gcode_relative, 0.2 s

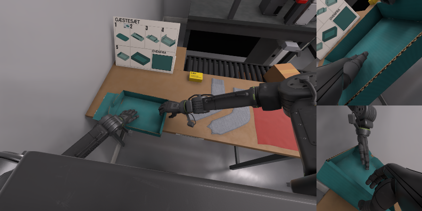R 430 15 864, 4 25 -97, 13 96 25, 34, tips 12 16 104, 17 63 106, 4 63 105, -11 63 102, -23 65 91. L 373 208 799, -8 1 -100, -99 15 8, 25, tips 47 -87 62, 22 -120 81, 4 -129 85, -15 -122 82, -34 -103 71. Base. Head 8 59. Camera 118 10 1474, 51 7 -86, 14 -99 0

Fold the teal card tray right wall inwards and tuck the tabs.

T1 G91 G1 X-0.6 Y-6.9 Z-2.5 A0.8 B-0.1 C0.0 S34.1
T2 G91 G1 X0.0 Y0.0 Z0.0 A0.0 B0.0 C0.0 S10.0
